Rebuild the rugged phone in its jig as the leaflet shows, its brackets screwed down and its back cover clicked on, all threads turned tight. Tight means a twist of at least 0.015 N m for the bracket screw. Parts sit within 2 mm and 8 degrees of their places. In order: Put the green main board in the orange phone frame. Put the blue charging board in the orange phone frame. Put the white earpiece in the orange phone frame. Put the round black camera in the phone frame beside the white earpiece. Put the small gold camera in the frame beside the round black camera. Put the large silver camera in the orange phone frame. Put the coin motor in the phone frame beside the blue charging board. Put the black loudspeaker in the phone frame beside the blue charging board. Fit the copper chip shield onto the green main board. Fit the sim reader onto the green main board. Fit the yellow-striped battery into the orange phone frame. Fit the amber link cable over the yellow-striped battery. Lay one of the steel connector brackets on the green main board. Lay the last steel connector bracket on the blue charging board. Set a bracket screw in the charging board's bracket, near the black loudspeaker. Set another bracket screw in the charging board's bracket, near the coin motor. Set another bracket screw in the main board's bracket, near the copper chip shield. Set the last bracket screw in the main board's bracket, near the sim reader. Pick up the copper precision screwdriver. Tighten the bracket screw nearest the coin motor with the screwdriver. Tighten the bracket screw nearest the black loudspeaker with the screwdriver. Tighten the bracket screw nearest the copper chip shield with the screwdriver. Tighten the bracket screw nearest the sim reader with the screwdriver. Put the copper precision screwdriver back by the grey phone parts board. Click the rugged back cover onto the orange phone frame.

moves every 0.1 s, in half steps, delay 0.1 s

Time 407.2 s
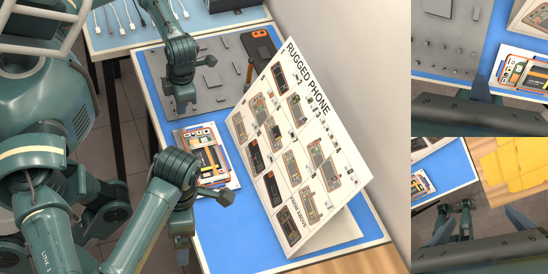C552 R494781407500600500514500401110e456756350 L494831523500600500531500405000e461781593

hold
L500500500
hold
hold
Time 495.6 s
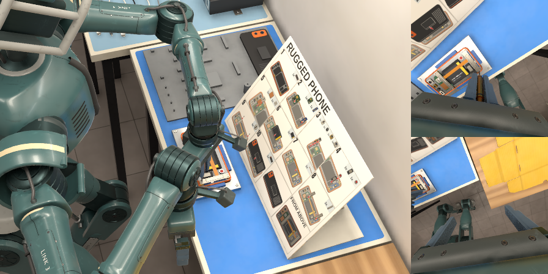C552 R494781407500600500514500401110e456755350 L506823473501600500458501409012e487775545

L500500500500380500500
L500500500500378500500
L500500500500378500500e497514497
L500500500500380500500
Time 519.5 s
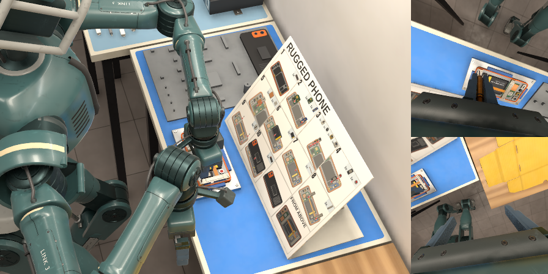C552 R494781407500600500514500401110e456755350 L506824473501600500458500591012e488769546

hold
L500502500500516500500
L500502500500528500500
L500502500500522500500
hold
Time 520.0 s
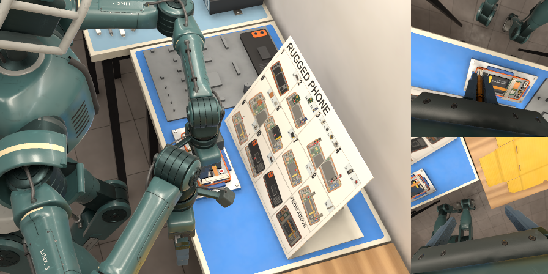C552 R494781407500600500514500401110e456755350 L506824473501600500470500595012e488769546

hold
L500502500500518500500
L500502500500532500500
L500502500500524500500
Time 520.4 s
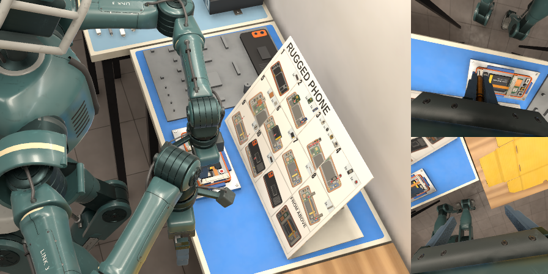C552 R494781407500600500514500401110e456755350 L506824473501600500480500598012e488769546

hold
hold
L500494500500498500500
L499488502500490500500
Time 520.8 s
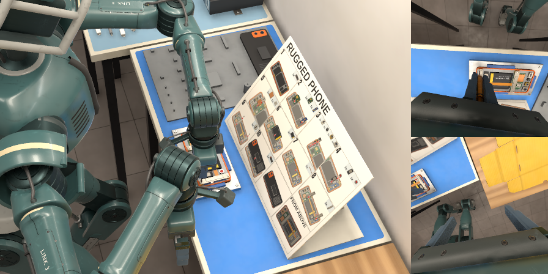C552 R494781407500600500514500401110e456755350 L506824473501600500486500599012e488769546

L499488506500472500500
L498494510500450500500
L496500514500428500500
L495500517500412500500
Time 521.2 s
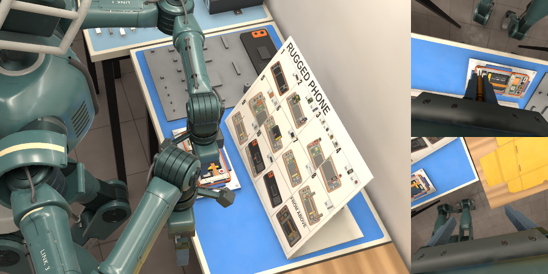C552 R494781407500600500514500401110e456755350 L506822474501600500467500594012e488768547

L494500519500398500500
L492500518499390502500
L493500521499388502500e495504522
L493500521502386501500
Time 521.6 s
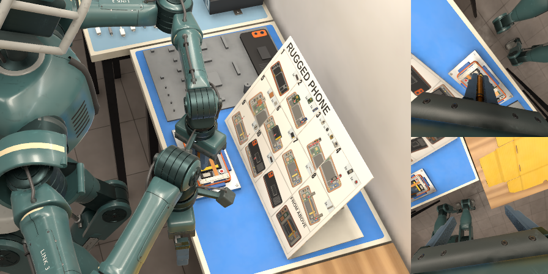C552 R494781407500600500514500401110e456755350 L505822478501600500413501549012e487771551

L493498521502386501500
L493498521500384500500
L493500521500386500500
L493500521500386500500
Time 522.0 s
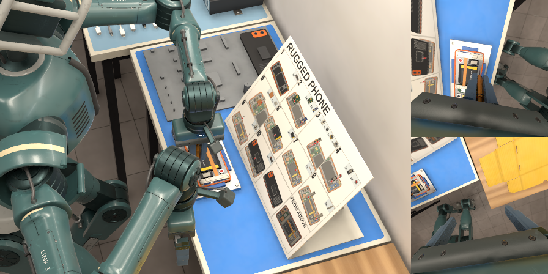C552 R494781407500600500514500401110e456755350 L504822483501600500405501468012e486772555

L493500521500384500500
L493500521500384500500e492508518
L493500521500386500500
L491500520500386500500
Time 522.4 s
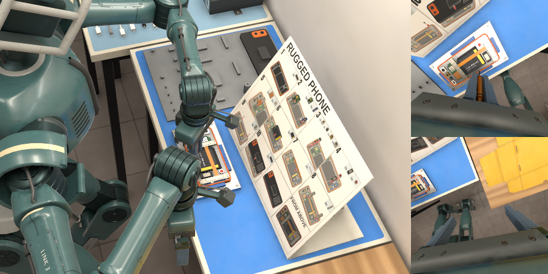C552 R494781407500600500514500401110e456755350 L502822487501600501462501408012e484775559

L493500521499386502500
L493498521500386500500
L493500521500388500500e490512518
L494500519500392500500e491510516
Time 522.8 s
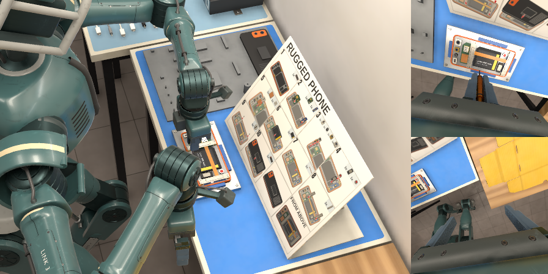C552 R494781407500600500514500401110e456755350 L500822492501600501552500415012e481779564

L494500519500398500500e490512513
L495498515500410500500e491512511
L494500513500422500500e492512509
L497500512500434500500e492512508
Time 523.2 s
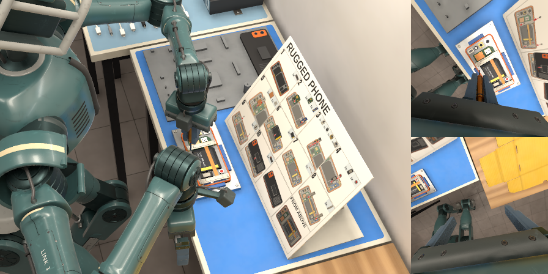C552 R494781407500600500514500401110e456755350 L499822496501600500593499463012e480781566

L496500509500448500500e495506507
L497500507500460500500e496508505
L498500504500474500500e493526495
L499500502500484500500e490542487
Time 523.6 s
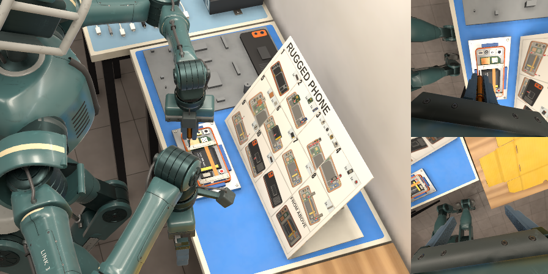C552 R494781407500600500514500401110e456755350 L499822498501600500600499503012e478783568

L499500502
L499500502500498500500
hold
hold
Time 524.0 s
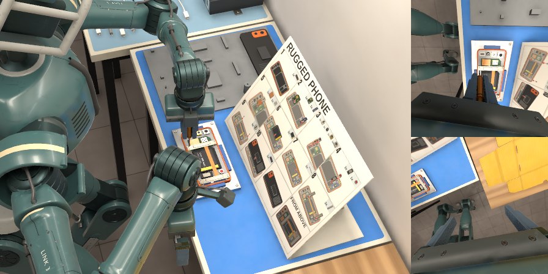C552 R494781407500600500514500401110e456755350 L498822498501600500599499510012e477788567

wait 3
L501504498
L501510498
L501512498e500498500
L500508500500508500500e502488505
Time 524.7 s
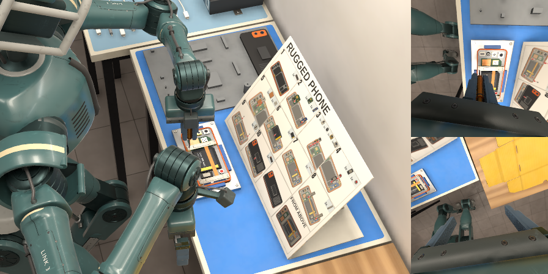C552 R494781407500600500514500401110e456755350 L498823498501600500600499510012e477789567

L500506500500550500500e505476509
L500506500500594500500
L500506500500616500500e509454515
L500506500500622500500
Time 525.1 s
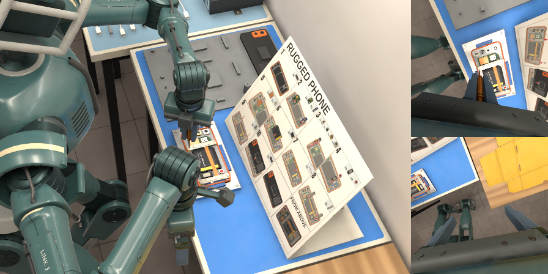C552 R494781407500600500514500401110e456755350 L498823498501600500594500465012e478785568

L500506500500622500500
L499506502500620500500e502480505
L499506502500624500500
L500506500500622500500
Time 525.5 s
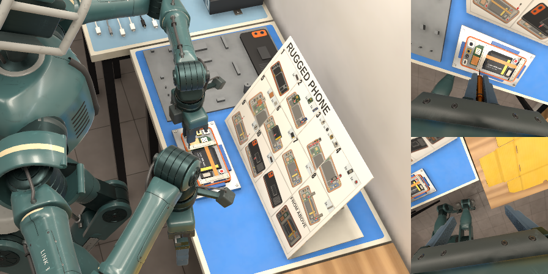C552 R494781407500600500514500401110e456755350 L498823498501600500532500405012e479777570

L500506500500624500500
L500504500500622500500
L500504500501624498500
L502504501501622498500e502486501
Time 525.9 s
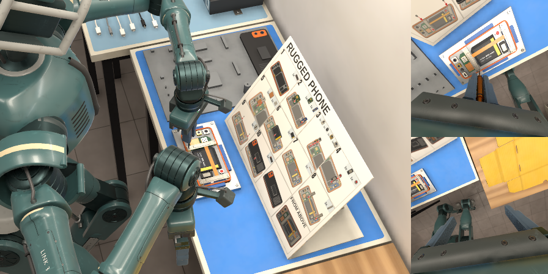C552 R494781407500600500514500401110e456755350 L498823498500600500446500416012e479775570

L502504501500624500500
L502504501500622500500
L500504500500622500500
L500504500500622500500e502488501
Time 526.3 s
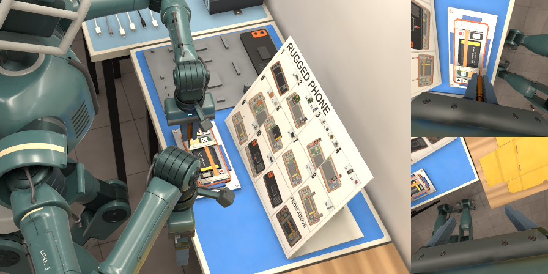C552 R494781407500600500514500401110e456755350 L498823498501600500401501489012e480772571

L500504500500624500500
L500504500500622500500
L500504500500622500500
L500504500500622500500e501486503
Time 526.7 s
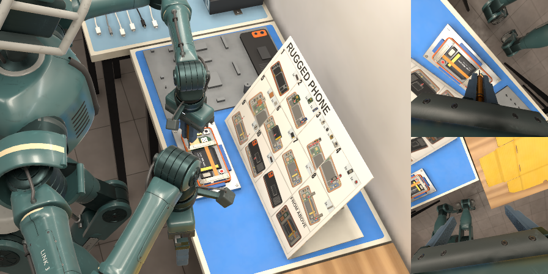C552 R494781407500600500514500401110e456755350 L498823498501600500429500570012e480770571

L500504500500624500500
L500504500500622500500
L500504500500622500500
L500504500500622500500
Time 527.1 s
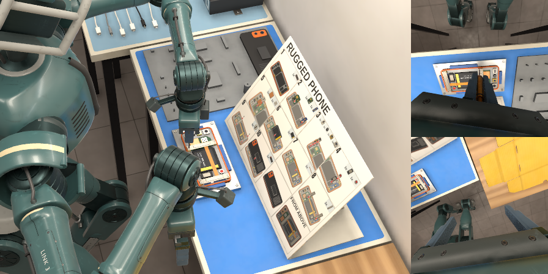C552 R494781407500600500514500401110e456755350 L499823498501600501510499600012e480768571

L500504500500624500500e502492496
L500504500500614500500
L500504500500574500500
hold
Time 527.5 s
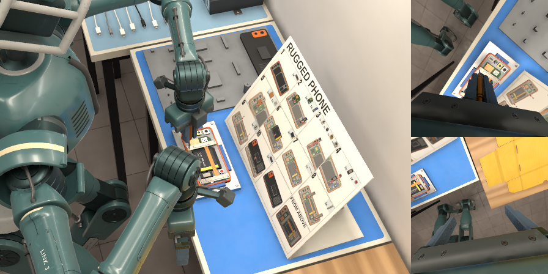C552 R494781407500600500514500401110e456755350 L498823498501600501580499560012e480766571

hold
hold
L500500500
L500496500500492500500
L500496500500452500500
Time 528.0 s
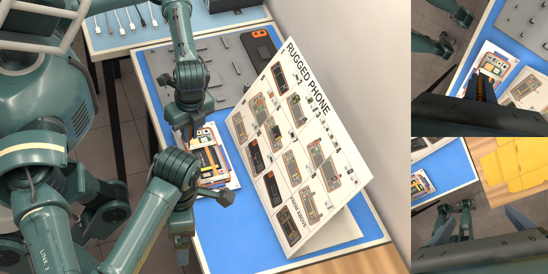C552 R494781407500600500514500401110e456755350 L499823498501600501582499557012e480766571

L500498500500406500500e501500498
L500500500500384500500
L500498500500380500500
L500498500500378500500
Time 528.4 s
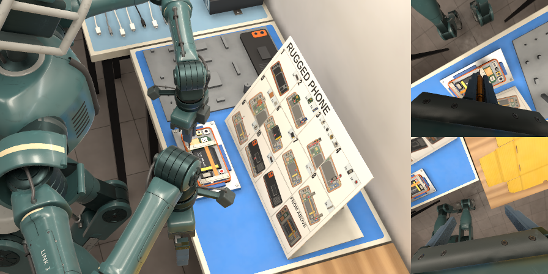C552 R494781407500600500514500401110e456755350 L499823498501600500531499595012e480766571

L500500500500378500500
L500502500500378500500e499502502
L500500500500380500500
L500500500500378500500
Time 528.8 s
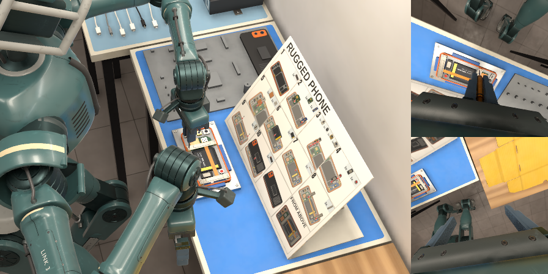C552 R494781407500600500514500401110e456755350 L499823498501600500445500583012e480768571

L500500500500378500500
L500500500500378500500
L500500500500380500500
L498500499500378500500e499504502
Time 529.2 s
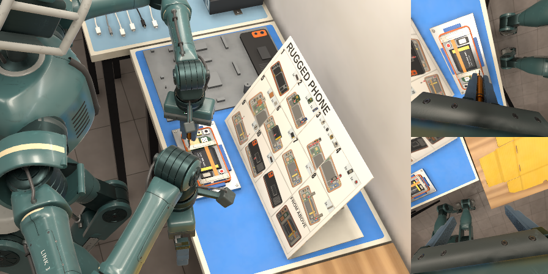C552 R494781407500600500514500401110e456755350 L499823498501600500400501498012e480771571

L498500499499380502500
L500500500499378502500
L500500500500380500500
L500500500502378501500
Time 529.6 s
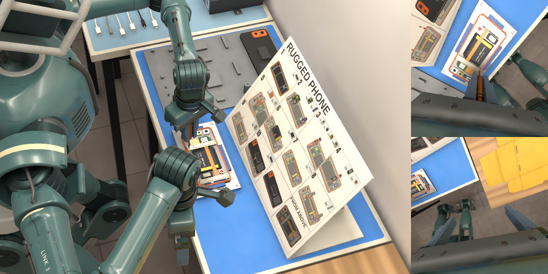C552 R494781407500600500514500401110e456755350 L498823498501600500431500428012e480772571

L501500498500380500500
L500500500500380500500
L500500500500380500500e498508499
L500500500500378500500
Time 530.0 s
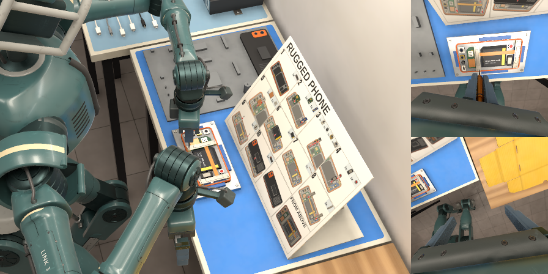C552 R494781407500600500514500401110e456755350 L498823498501600500523500403012e479775570

L500502500500380500500
L500500500500378500500
L500498500500384500500e499510497
L500500500500410500500
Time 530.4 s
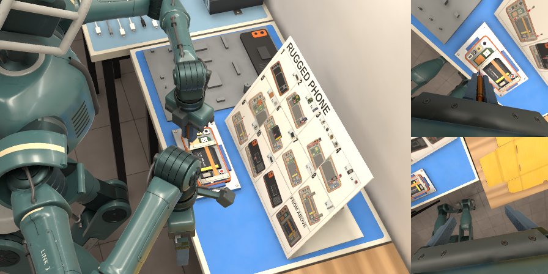C552 R494781407500600500514500401110e456755350 L498823498501600500585500447012e479778570

L500500500500442500500
L500500500500458500500
L500500500500460500500
L500500500500460500500
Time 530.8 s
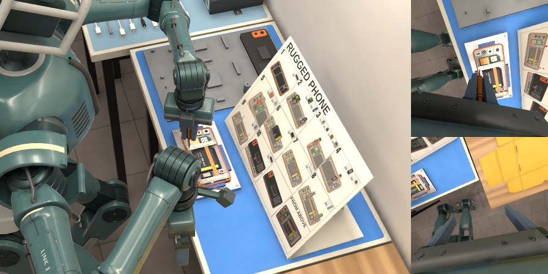C552 R494781407500600500514500401110e456755350 L498823498501600500599499488012e479779569

L501500498500464500500e490556483
L500504500500478500500e486568477
L499510502502498501500
L502506501501548498500e502488505
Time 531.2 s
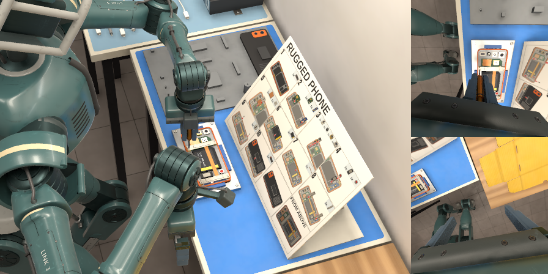C552 R494781407500600500514500401110e456755350 L498823498500600500600500509012e477788567

L500506500500596500500e511452514
L500506500500618500500e511448516
L500506500500622500500
L500506500500622500500
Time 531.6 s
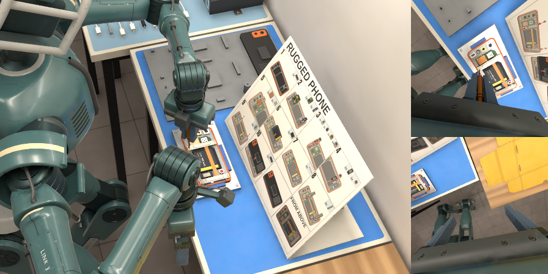C552 R494781407500600500514500401110e456755350 L498823498501600501584500445012e478782569

L500504500500622500500e503478508
L500504500500624500500
L500504500500624500500
L500504500500624500500
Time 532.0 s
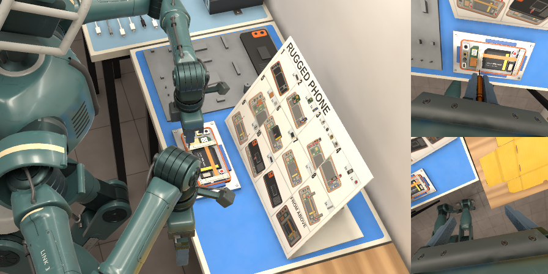C552 R494781407500600500514500401110e456755350 L498824498501600501510501401012e479777570

L500502500499624502500
L500502500499622502500
L500502500500622500500e502484501
L500502500500622500500
